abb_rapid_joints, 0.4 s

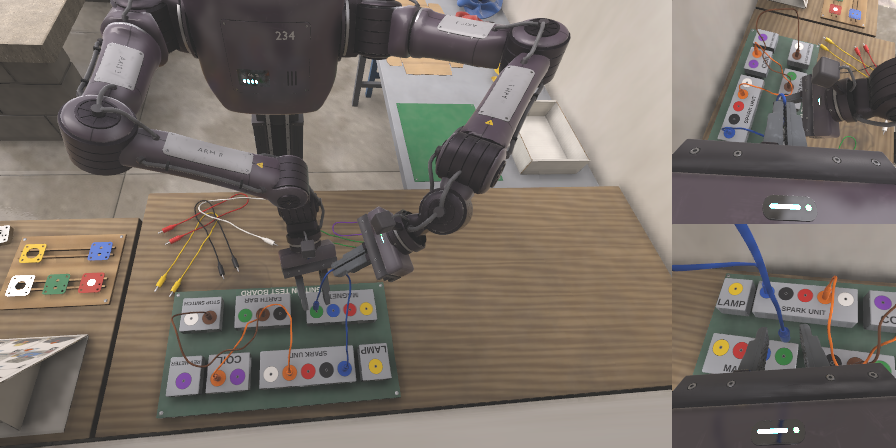R joints 92 6 -109 96 -59 -46 -17, 551 77 1007, 72 14 -68, 19 -98 0, 36. L joints 114 56 -112 101 -42 35 -110, 542 117 1155, 11 -70 -70, -99 -16 0, 2. Torso joints 809. Base. Camera 769 37 1722, -49 12 -87, 9 99 9
T_ROB_R: MoveAbsJ [92.5,6.4,-108.9,95.8,-58.6,-45.5,-17.4], vmax, fine, tool0;
T_ROB_R: g_MoveTo 36.0;
T_ROB_L: MoveAbsJ [113.6,55.7,-111.9,100.6,-42.2,35.2,-109.6], vmax, fine, tool0;
T_ROB_L: g_MoveTo 1.9;
Set_torso [808.7];
Set_base [0.0,0.0,0.0];

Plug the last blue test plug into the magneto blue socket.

T_ROB_R: MoveAbsJ [92.3,6.3,-109.3,94.9,-57.5,-45.2,-18.4], vmax, fine, tool0;
T_ROB_R: g_MoveTo 0.0;
T_ROB_L: MoveAbsJ [113.6,55.6,-112.0,100.5,-42.2,35.3,-109.7], vmax, fine, tool0;
T_ROB_L: g_MoveTo 0.0;
Set_base [-0.1,0.0,0.0];
